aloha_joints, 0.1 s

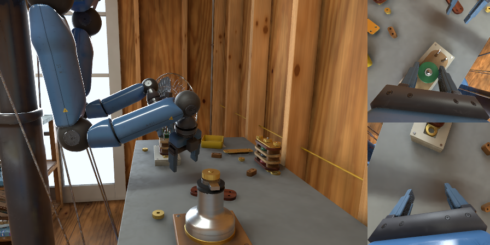R joints 0 0 111 24 -109 68, 428 -129 922, 1 39 -92, 86 46 20, 78. L joints 3 -15 129 31 -96 125, 388 117 963, 28 -50 -82, -87 -49 0, 48. Torso joints 747. Base. Camera 312 -972 1227, 13 97 -20, 99 -14 0
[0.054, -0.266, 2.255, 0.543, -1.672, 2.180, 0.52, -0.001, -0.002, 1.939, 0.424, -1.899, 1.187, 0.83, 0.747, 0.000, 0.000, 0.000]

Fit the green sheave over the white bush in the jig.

[0.054, -0.265, 2.256, 0.544, -1.673, 2.180, 0.68, -0.001, -0.002, 1.940, 0.424, -1.899, 1.187, 0.83, 0.747, 0.000, 0.000, 0.000]
